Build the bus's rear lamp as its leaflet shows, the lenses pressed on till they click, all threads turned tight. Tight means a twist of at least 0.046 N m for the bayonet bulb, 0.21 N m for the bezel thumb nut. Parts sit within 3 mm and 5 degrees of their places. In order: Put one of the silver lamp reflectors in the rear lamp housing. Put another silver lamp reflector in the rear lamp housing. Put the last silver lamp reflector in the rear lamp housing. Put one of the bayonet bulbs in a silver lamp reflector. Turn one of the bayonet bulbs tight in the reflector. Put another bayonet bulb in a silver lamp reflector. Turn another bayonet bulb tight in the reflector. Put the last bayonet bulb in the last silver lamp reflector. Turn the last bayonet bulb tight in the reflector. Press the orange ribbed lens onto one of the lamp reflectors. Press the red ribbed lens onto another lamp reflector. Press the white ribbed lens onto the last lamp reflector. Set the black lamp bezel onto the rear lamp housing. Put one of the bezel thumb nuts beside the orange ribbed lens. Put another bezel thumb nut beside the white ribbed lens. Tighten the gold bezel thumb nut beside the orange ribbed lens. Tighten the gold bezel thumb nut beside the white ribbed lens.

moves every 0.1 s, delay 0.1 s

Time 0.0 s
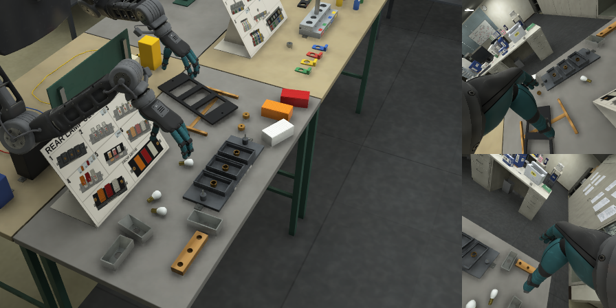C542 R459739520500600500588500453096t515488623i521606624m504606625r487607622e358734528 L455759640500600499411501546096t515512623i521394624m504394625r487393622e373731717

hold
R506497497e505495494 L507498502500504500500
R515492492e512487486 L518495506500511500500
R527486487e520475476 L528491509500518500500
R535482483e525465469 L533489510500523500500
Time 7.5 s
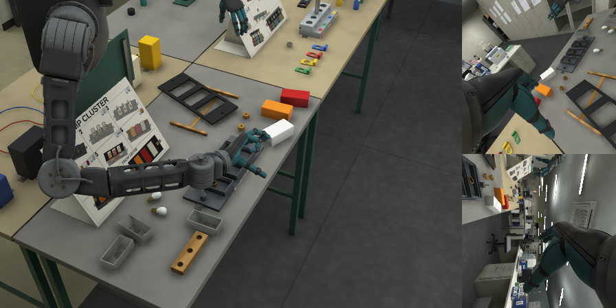C542 R515764531587547517497471596096t515488623i524605624m506606625r490540566e391728478 L501747698500600500442500581096t515512623i521394624m504394625r487393622e401710724

R415544496476467514500e472476482
R414542489477469516500e475474482
R414538482478470517500e478474483
R416531477478471518500e482475485
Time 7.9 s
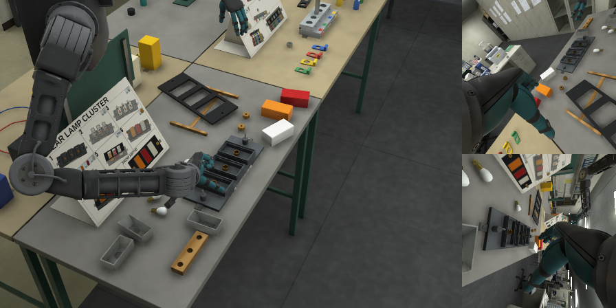C542 R479782527563571531458499591096t515488623i524605624m506606625r490540566e380718471 L501747698500600500442500581096t515512623i521394624m504394625r487393622e401710724

R421524471479473518500e485476487
R427518468480476519500e489476487
R434512466481478518500e492478488
R441506466483480517500e494480490
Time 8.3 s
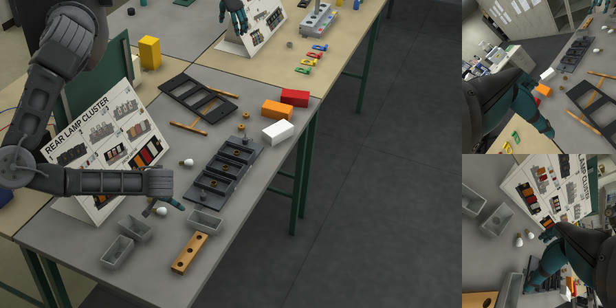C542 R448791514533591524428508569096t515488623i524605624m506606625r490540566e374708466 L501747698500600500442500581096t515512623i521394624m504394625r487393622e401710724

R449502467484483516500e495483492
R457498469486485515500e497484492
R464496472488487513500e498486493
R472495476490490510500e499489495
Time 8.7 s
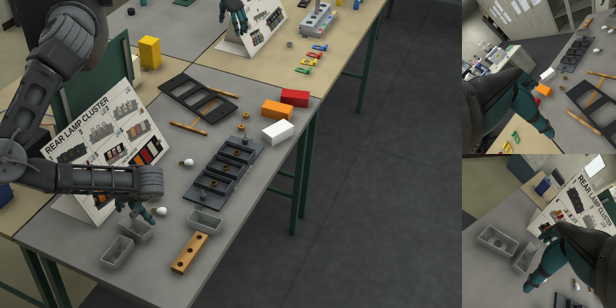C542 R428791501510599510413504550096t515488623i524605624m506606625r490540566e372701463 L501747698500600500442500581096t515512623i521394624m504394625r487393622e401710724

R478495482491492508500e499492496
R485495487493494506500e500494497
R491497491496496504500
R496499496
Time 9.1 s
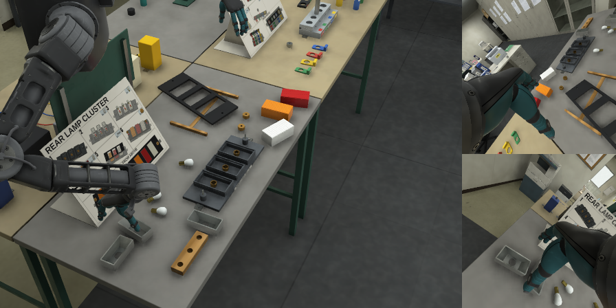C542 R421789494501600500409501541096t515488623i524605624m506606625r490540566e372698462 L501746698500600500442500581096t515512623i521394624m504394625r487393622e401710724

R498500499
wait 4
R500500501
hold
hold
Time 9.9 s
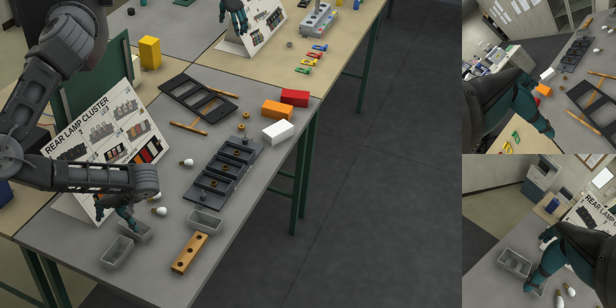C542 R420789494500600500409500541096t515488623i524605624m506606625r490540566e372698462 L501747698500600500442500581096t515512623i521394624m504394625r487393622e401710724

R500502500t500501500i500499500m500499500
R500513500t500512501i500486501m500488500
R500525500
R500529501t500507501i500494500m500489500
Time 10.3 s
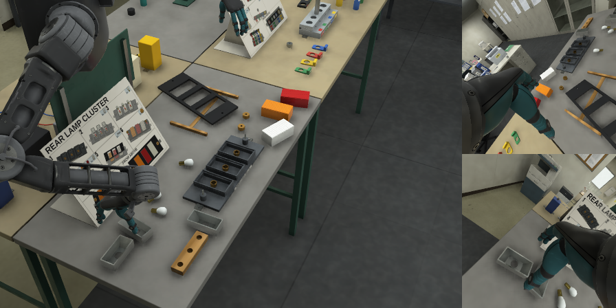C542 R420794494500600500409500541083t515497624i524594626m506597625r490540566e373701462 L501747698500600500442500581096t515512623i521394624m504394625r487393622e401710724

R500526501t500504500i500498500
R500517500t500503500i500498500m500499500
Rt500510501i499493501m500497500r500500498
R500501500t500503500i500498500r500500499
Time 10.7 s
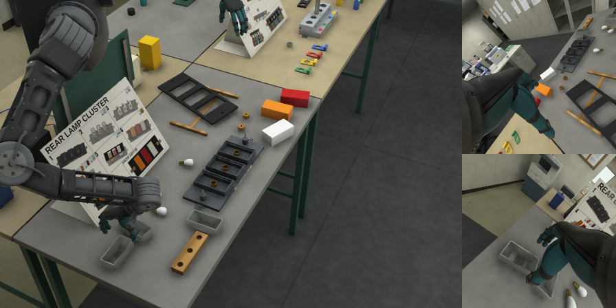C542 R420802494500600500409500541074t515502625i524590626m506593625r490540566e375704464 L501747698500600500442500581096t515512623i521394624m504394625r487393622e401710724

R500500500t500499500i500501500m500499500r500500501
Rr500500501
Ri500502500
hold
hold
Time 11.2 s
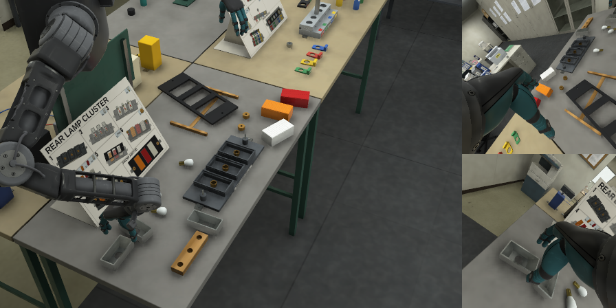C542 R420802494500600500409500541075t515502625i524591626m506591625r490540566e375705464 L501747698500600500442500581096t515512623i521394624m504394625r487393622e401710724

R499513504500501500500t500504500i500496500m500495500
R499525507
R499530507t500504500i500496500m500495500
R500527504t500504500i500496500m500495500
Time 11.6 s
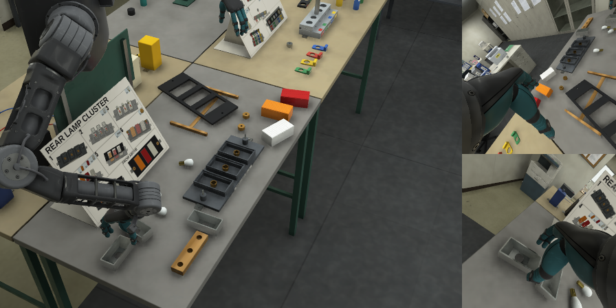C542 R420810496500600500409500542067t515505625i524588626m506587625r490540566e376710466 L501747698500600500442500581096t515512623i521394624m504394625r487393622e401710724

R500517501t500504500i500496500m500495500
Rt500504500i500496500m500495500
R500500500500501500500t500504500i500496500m500495500
Rt500504500i500496500m500495500
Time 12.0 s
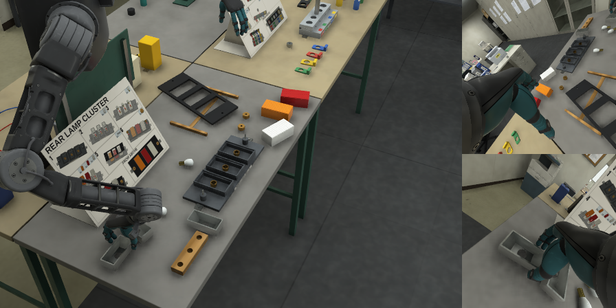C542 R420814496500600500409500542057t515510625i524583626m506581625r490540566e377712468 L501747698500600500442500581096t515512623i521394624m504394625r487393622e401710724

R500500500t500504500i500495500m500495500
Rt500504500i500495500m500495500
Rt500504500i500495500m500495500
Rt500504500i500494500m500495500
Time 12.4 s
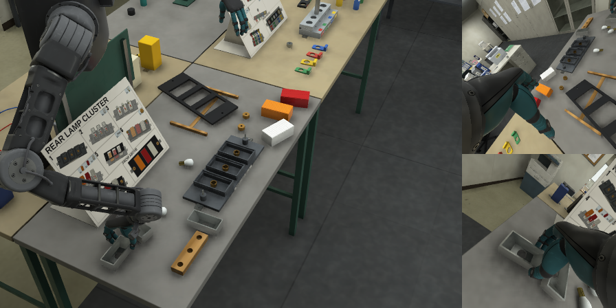C542 R420814496500600500410500543047t515514625i524577626m506575626r490540566e377712468 L501747698500600500442500581096t515512623i521394624m504394625r487393622e401710724

Rt500499500i500494500m501500500
Ri500494500
Rt500508499i500497499m500496499r500500499
Rt501518498i499495499m499492498r500500497
